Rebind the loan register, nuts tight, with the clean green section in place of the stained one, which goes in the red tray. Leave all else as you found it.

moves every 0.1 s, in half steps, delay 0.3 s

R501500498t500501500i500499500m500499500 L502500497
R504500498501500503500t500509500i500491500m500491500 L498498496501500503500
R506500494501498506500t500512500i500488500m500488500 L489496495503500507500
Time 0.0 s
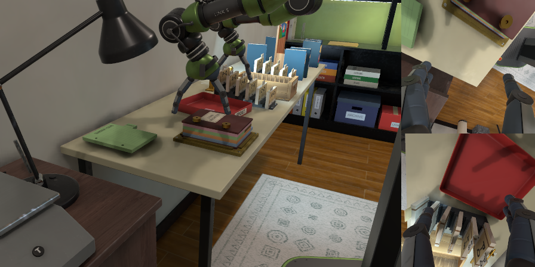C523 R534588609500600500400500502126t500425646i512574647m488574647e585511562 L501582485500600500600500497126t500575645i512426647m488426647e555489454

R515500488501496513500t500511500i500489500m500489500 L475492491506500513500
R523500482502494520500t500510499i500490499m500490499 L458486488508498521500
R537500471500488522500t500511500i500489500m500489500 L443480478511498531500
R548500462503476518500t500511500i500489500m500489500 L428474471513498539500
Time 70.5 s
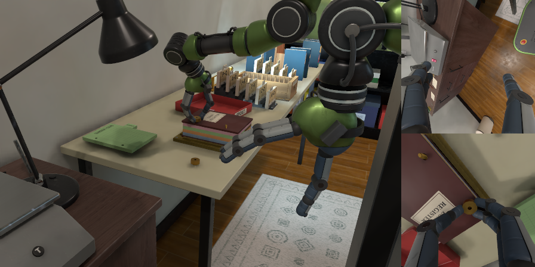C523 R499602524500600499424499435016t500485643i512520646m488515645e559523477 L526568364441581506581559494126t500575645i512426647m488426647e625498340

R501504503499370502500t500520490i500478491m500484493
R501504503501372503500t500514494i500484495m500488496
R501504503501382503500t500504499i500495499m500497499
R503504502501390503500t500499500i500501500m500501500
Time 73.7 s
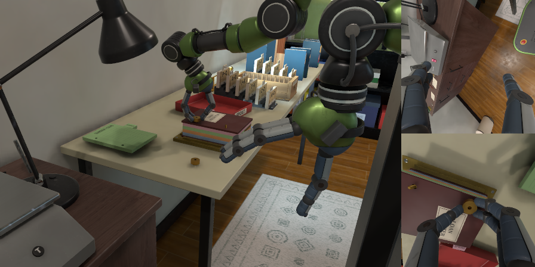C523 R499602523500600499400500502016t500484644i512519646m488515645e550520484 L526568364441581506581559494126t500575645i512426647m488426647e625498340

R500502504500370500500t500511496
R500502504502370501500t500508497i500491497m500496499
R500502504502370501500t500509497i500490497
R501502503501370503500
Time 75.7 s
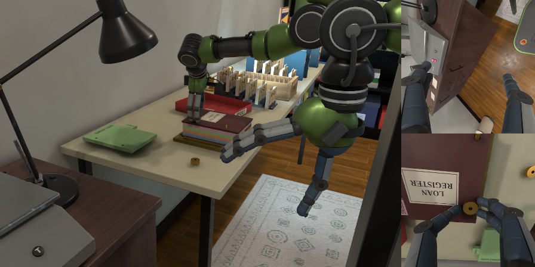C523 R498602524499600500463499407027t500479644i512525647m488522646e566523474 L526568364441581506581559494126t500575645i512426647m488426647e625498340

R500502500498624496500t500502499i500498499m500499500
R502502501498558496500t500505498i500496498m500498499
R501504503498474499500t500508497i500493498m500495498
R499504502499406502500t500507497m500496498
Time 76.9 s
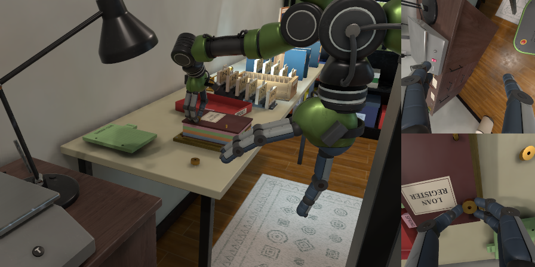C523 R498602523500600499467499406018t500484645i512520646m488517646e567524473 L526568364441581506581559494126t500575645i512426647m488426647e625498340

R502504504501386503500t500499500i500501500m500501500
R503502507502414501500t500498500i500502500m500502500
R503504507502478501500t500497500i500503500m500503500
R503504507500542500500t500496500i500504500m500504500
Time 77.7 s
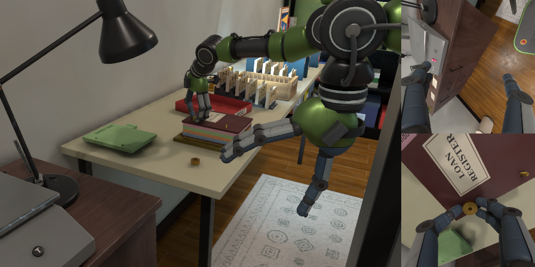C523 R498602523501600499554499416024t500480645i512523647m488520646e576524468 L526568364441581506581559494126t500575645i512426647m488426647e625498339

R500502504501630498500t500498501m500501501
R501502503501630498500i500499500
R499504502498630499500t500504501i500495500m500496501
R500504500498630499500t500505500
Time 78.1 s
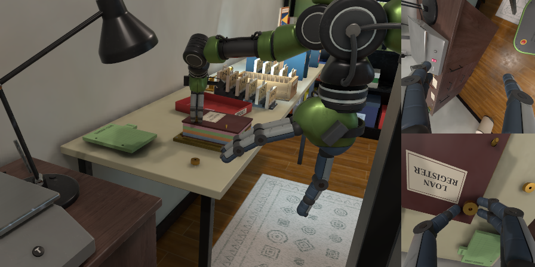C523 R499602524500600499476499403031t500476645i512525647m488523646e567524474 L526568364441581506581559494126t500575645i512426647m488426647e625498340

R500504500498630499500t500505500i500495500m500495500
R500502500499630497500t500504500i500495500m500494500
R502502501499576497500t500502499i500498499m500498499
R501502503498490499500t500506497i500496498m500496498
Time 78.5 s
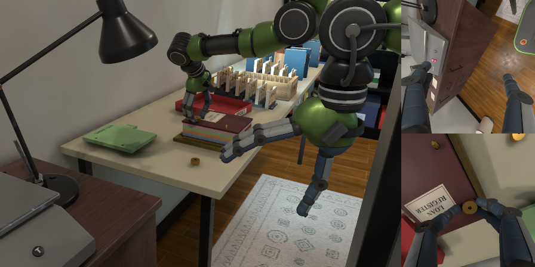C523 R499602523499600500414499449025t500479646i512521647m488521647e555522480 L526568364441581506581559494126t500575645i512426647m488426647e625498340

R500504504497416501500t500510496i500494497m500495497
R500504504497380501500i500493498m500495498
R498502503500372500500i500492498m500495499
R498502503502370501500t500506498i500493498m500497499
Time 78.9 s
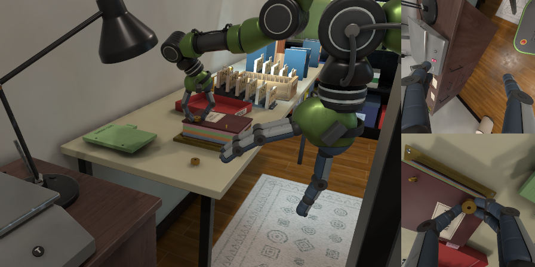C523 R499602523500600500403500477019t500482645i512520646m488517646e553521481 L526568364441581505581559494126t500575645i512426647m488426647e625498340

R500502504502370501500t500507498i500492498m500495499
R500502504499370502500t500508497i500491497m500494498
R500502504499370502500t500509497i500490497
R501504503499370502500t500508497
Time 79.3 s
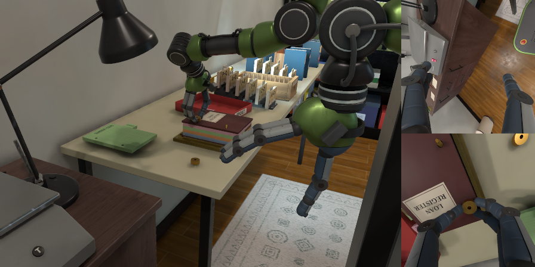C523 R498602523500600499446499416018t500483644i512520646m488516646e564523475 L526568364441581506581559494126t500575645i512426647m488426647e625498340

R501502503501376503500t500504499i500495499m500497499
R501504503501386503500t500499500i500501500m500501500
R501504506501404503500t500498500i500502500m500502500
R501504506501466503500t500497500i500503500m500503500
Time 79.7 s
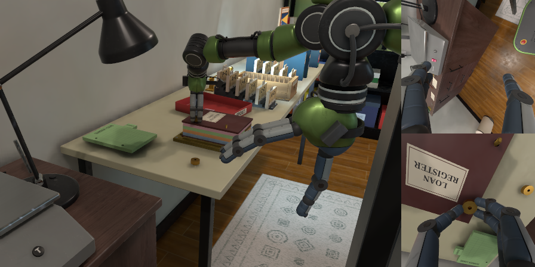C523 R498602523501600498512498401017t500484644i512520647m488516646e572524471 L526568364441581506581559494126t500575645i512426647m488426647e625498340

R503504507501532503500t500496500i500503500m500504500
R502504504499584502500t500496500i500504500m500503500
R501504506500610500500i500501500
R500502504501622498500t500498500m500502500
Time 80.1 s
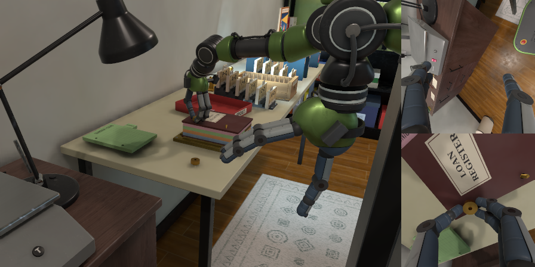C523 R498602523501600500561499420023t500481645i512522647m488520646e576524468 L526568364441581506581559494126t500575645i512426647m488426647e625498339

R500502504503628499500t500497500
R500502504503630499500t500497501
R501502503501632498500m500501501
R501502503498632499500t500503501i500494500m500496501
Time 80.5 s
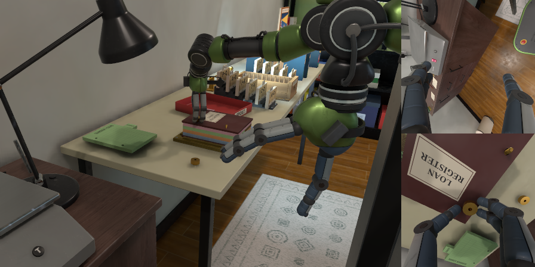C523 R499602523500600499510499400029t500478645i512525647m488522646e572524471 L526568364441581506581559494126t500575645i512426647m488426647e625498340

R502504501498630499500t500505500
R502504501498630499500t500505500m500495500
R500504500499630497500t500505500i500499500m500495500
R500502500499610497500t500502499i500497499m500497499
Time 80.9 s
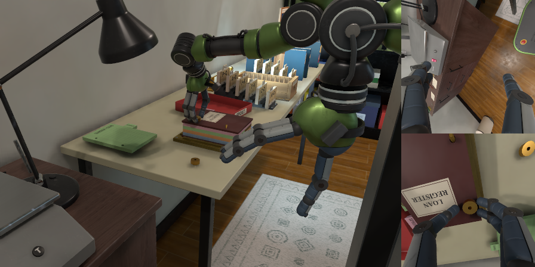C523 R499602524499600500436499423031t500476646i512523647m488523647e561523476 L526568364441581506581559494126t500575645i512426647m488426647e625498340

R499502502497568498500t500505498i500495498m500495498
Rt500509496i500491497m500493497
R498504503497508501500t500508497i500493498m500495498
Rt500507498i500493498
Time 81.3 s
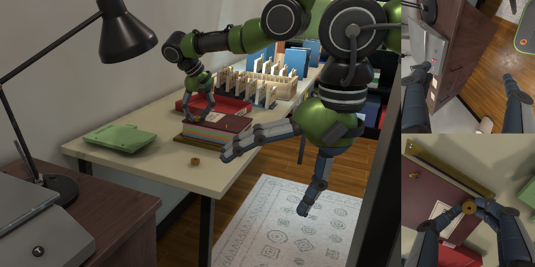C523 R499602523500600501400500495021t500481645i512520647m488517647e551520484 L526568364441581506581559494126t500575645i512426647m488426647e625498340

Rt500506498
hold
hold
hold
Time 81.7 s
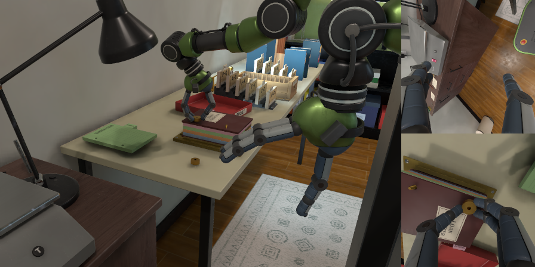C523 R499602523501600500400501502018t500482644i512518646m488516646e550520485 L526568364441581506581559494126t500575645i512426647m488426647e625498340

R500504504
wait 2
R500504504500456500500
R498504506499412502500
R498504506501380503500
R498504506502372501500
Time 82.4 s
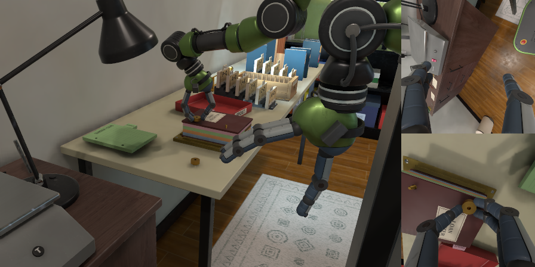C523 R499602523500600499400500501018t500482645i512518646m488516646e550520485 L526568364441581506581559494126t500575645i512426647m488426647e625498340

R498504506502370501500
R498504506500370500500t500507498i500492498m500495499
R500504504500370500500t500508497i500491497
R500504504502370501500t500509497i500489496m500493498
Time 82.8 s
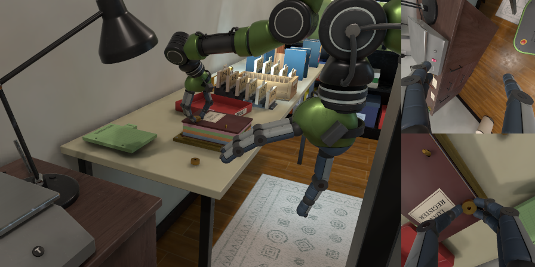C523 R498602523500600499429499429018t500483644i512519647m488516646e559523478 L526568364441581506581559494126t500575645i512426647m488426647e625498340

R500504504502370501500t500508497
R500504504501372503500t500506498i500491497m500494498
R500504504499382502500t500502499i500497499m500498499
R502504504499390502500t500499500i500501500m500501500
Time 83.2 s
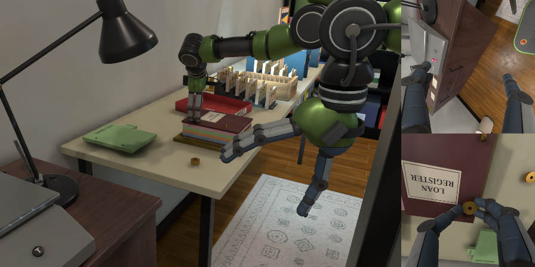C523 R498602523500600499491499400017t500484644i512519647m488516646e568524473 L526568364441581506581559494126t500575645i512426647m488426647e625498339

R501504506499428502500t500497500i500502500m500502500
R501504506499494502500t500496500i500503500m500503500
R502506504500554500500t500495500i500504500m500503500
R503506502500596500500t500495501i500504500m500504500
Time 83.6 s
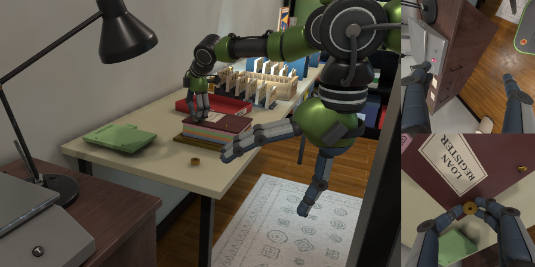C523 R498602523501600499558499418020t500483644i512520647m488518647e576524468 L526568364441581506581559494126t500575645i512426647m488426647e625498340

R502504504500618500500t500496501
R501502506502628501500t500497501i500501500
R501504506501630498500t500497501m500501500
R501504503501630498500i500499500
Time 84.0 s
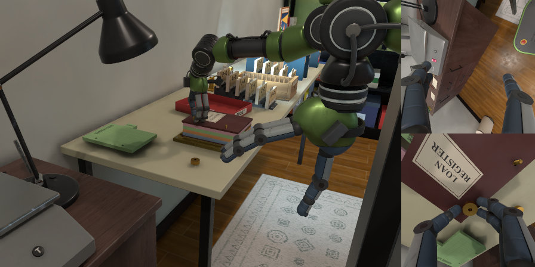C523 R498602523500600499531499405029t500478644i512525647m488523647e575524469 L526568364441581506581559494126t500575645i512426647m488426647e625498340

R501504503499630497500t500502501i500497500m500497500
R500504500499632497500t500505500i500494500m500494500
R500504500499630497500i500494500
R500502500498630499500t500506500i500499500m500494500
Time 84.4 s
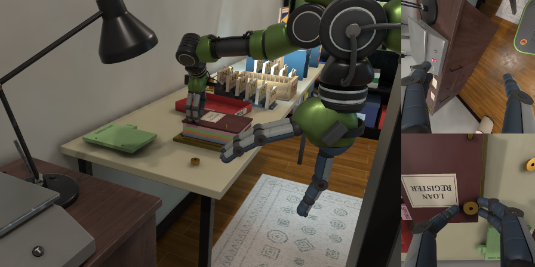C523 R499602524499600500446499416033t500475646i512524647m488524647e563523475 L526568364441581506581559494126t500575645i512426647m488426647e625498340

R502502501498624499500t500502499i500498499m500499499
R501502503498560499500t500506498i500494498m500495498
R501504503498474499500t500510496i500491497m500493497
R498504503498406499500t500507498i500493499m500495499
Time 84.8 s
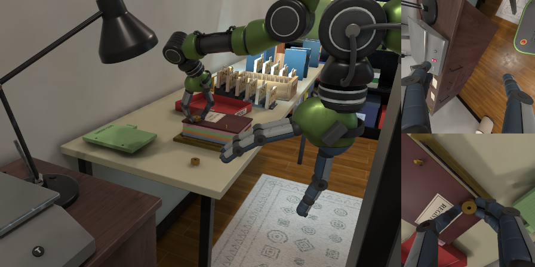C523 R499602523499600501402499479022t500481646i512521647m488518647e553521482 L526568364441581506581559494126t500575645i512426647m488426647e625498340

R498504503500378500500i500494498
R500502504500370500500t500507498i500493498
R500504504500370500500i500492498m500497499
R500504504500370500500t500509497i500491497m500496498
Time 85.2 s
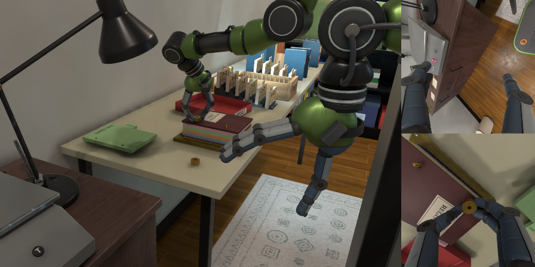C523 R498602524500600499414500448018t500482645i512519647m488515646e556522480 L526568364441581506581559494126t500575645i512426647m488426647e625498340

R500504504499370502500i500490497m500494498
R501504503499370502500t500509497i500489497
R501504503501370503500t500507497i500490497
R501504503501378503500t500503499i500496499m500497499
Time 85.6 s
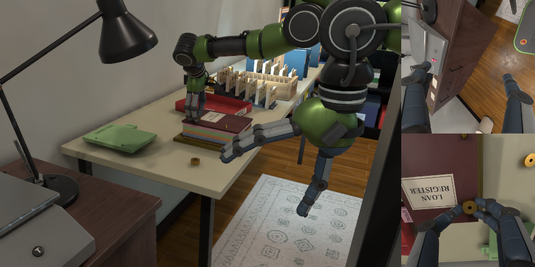C523 R498602524501600499477499403017t500484645i512520647m488516646e567524473 L526568364441581506581559494126t500575645i512426647m488426647e625498340

R502504504501388503500t500499500i500501500m500501500
R503504507501416503500t500498500i500502500m500502500
R503504507501480503500t500497500i500503500m500503500
R503504507499542502500t500495500i500504500m500503500
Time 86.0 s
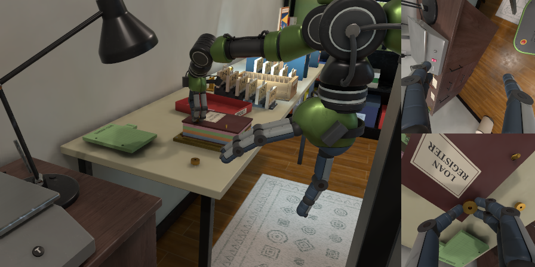C523 R498602523501600499542499409018t500483645i512520647m488516646e574524469 L526568364441581506581559494126t500575645i512426647m488426647e625498340

R502504504500590500500t500494501i500505500m500504500
R501504506500614500500t500495501i500502500m500505500
R500504504503626499500
R500504504503630499500t500498500i500499500m500502500
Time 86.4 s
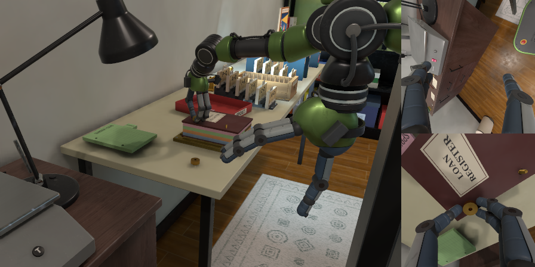C523 R498602523500600499549499413026t500479645i512524647m488521646e576524468 L526568364441581506581559494126t500575645i512426647m488426647e625498339

R500502504501630498500
R501502503500630500500t500501500i500498500
R502502501498630499500t500505500i500494500m500496501
R502504501498630499500m500496500
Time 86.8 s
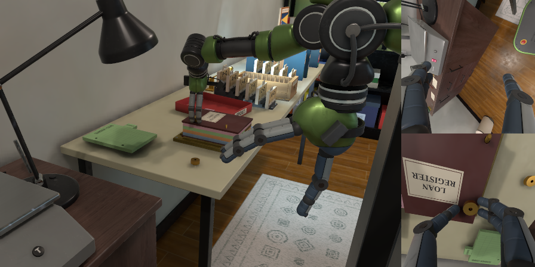C523 R499602524500600500467500406033t500475646i512525647m488525646e566524474 L526568364441581506581559494126t500575645i512426647m488426647e625498340

R500504500499630497500t500505500i500494500m500495500
R500504500499630497500t500504500i500500499m500495500
R499502502497576498500t500503500m500495500
R500502504496490500500t500502499i500497499m500499500
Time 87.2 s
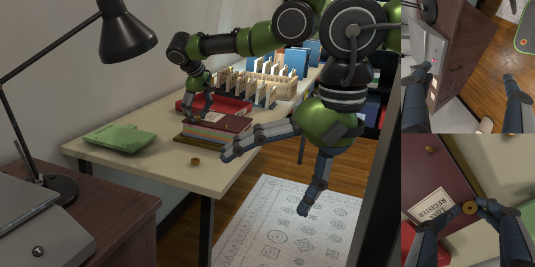C523 R499602523499600500414499448025t500479646i512521647m488522647e558522478 L526568364441581506581559494126t500575645i512426647m488426647e625498340

R498504503497416501500t500507497i500493498m500497498
R499504502499382502500t500510496i500489498m500495498
R501504503500372500500t500508497i500492498m500496498
R500502504500370500500i500491498
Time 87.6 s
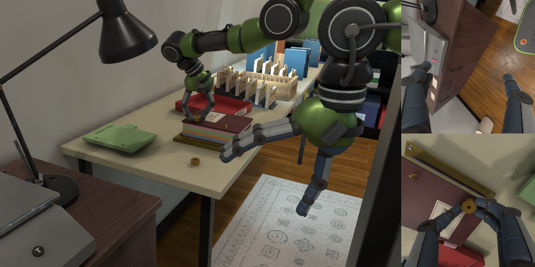C523 R499602524500600499403500477021t500481646i512520646m488518647e552521483 L526568364441581505581559494126t500575645i512426647m488426647e625498340

R500502504502368501500t500508497i500490497m500497499
R500504504502368501500t500509496i500488496m500495498
R501504503501368503500t500509497
R502504504501370503500
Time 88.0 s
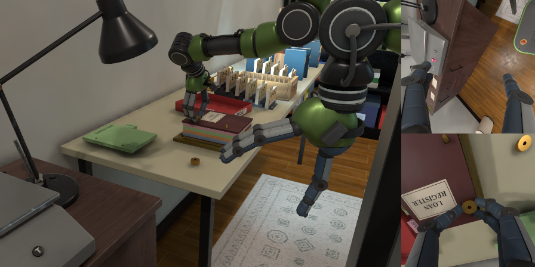C523 R498602524500600499445499416018t500484644i512520647m488516645e560523477 L526568364441581506581559494126t500575645i512426647m488426647e625498340

R502502504501376503500t500504499i500494499m500498500
R504504505502386501500t500499500i500500501m500501500
R503504507502404501500t500498500i500502500m500502500
R503504507502464501500t500497500i500503500m500503500
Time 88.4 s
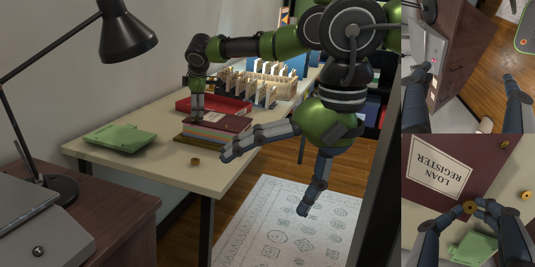C523 R497602523500600499530499405017t500484644i512520647m488516645e574524469 L526568364441581506581559494126t500575645i512426647m488426647e625498340

R503504507499530502500t500496500i500504499m500503500
R503504507499584502500t500496500m500502500
R503504507500612500500
R501502506503624499500i500501500
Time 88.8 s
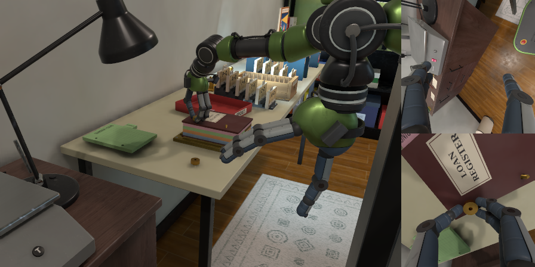C523 R498602523501600499557499418024t500481645i512523647m488521646e576524468 L526568364441581506581559494126t500575645i512426647m488426647e625498339

R500502504503628499500
R498502503503630499500
R501502503501630498500
R502504501498630499500t500503501i500495500m500496501
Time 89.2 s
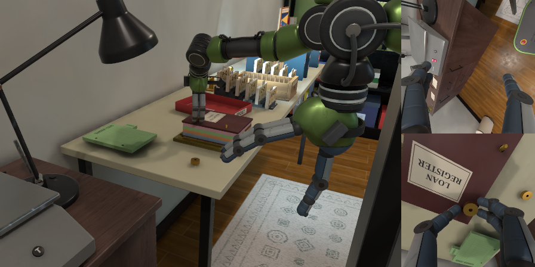C523 R499602524500600499500499400029t500478645i512525647m488522646e572524471 L526568364441581506581559494126t500575645i512426647m488426647e625498340

R502504501498630499500
R500504500498630499500t500503501i500495500
R500502500499630497500t500503500i500498500m500496500
R499502502499610497500t500502499i500498499m500498499
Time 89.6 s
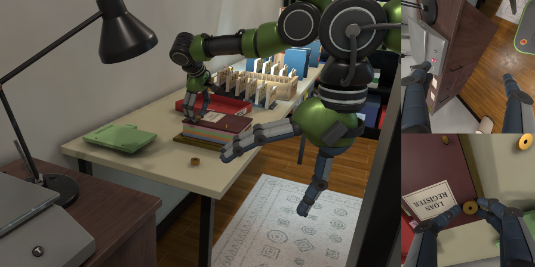C523 R499602524499600500429499430026t500479645i512523647m488521646e561523476 L526568364441581506581559494126t500575645i512426647m488426647e625498340

R499502502497570498500t500506497i500495498m500495498
Rt500509496i500493497m500494497
R499504502497508501500t500506498i500495499m500496499
Rt500507498i500494499m500496499
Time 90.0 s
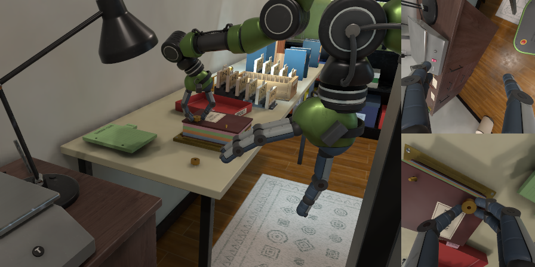C523 R499602523500600501400500499020t500482645i512520646m488517646e551520484 L526568364441581506581559494126t500575645i512426647m488426647e625498340

hold
R498502503500480500500i500493498m500496499
R498504503500438500500t500508498m500495499
R500504504499400502500
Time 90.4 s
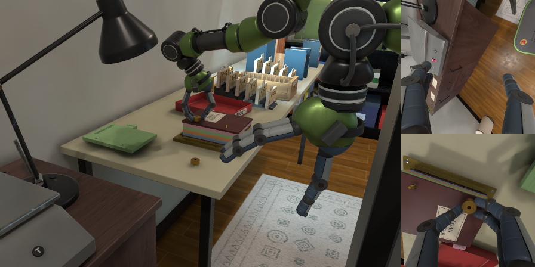C523 R499602523500600500400500502018t500483645i512519646m488515646e550520485 L526568364441581506581559494126t500575645i512426647m488426647e625498340

R500504504499378502500t500509497i500492498
R500504504500372500500t500510496
R500504504502370501500i500491497m500494498
R500504504502370501500t500510496i500490496
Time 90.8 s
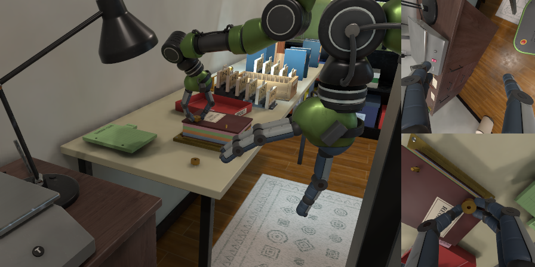C523 R499602523500600499407499464017t500483645i512519646m488515646e553521482 L526568364441581505581559494126t500575645i512426647m488426647e625498340

R500504504502370501500m500493497
R501504503500370500500t500509497i500489497
R502504504500370500500
R502504504501374503500t500505499i500494499m500496499
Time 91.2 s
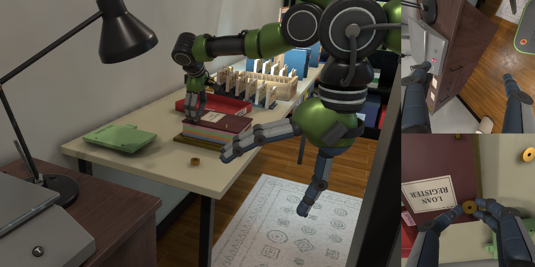C523 R498602524500600499469499405017t500484644i512520646m488515646e566523474 L526568364441581506581559494126t500575645i512426647m488426647e625498340

R502504504501384503500t500501500i500499500m500499500
R504504505501398503500t500498500i500501500m500501500
R503504507500454500500t500497500i500502500m500502500
R505506508500520500500t500496500i500503500m500503500
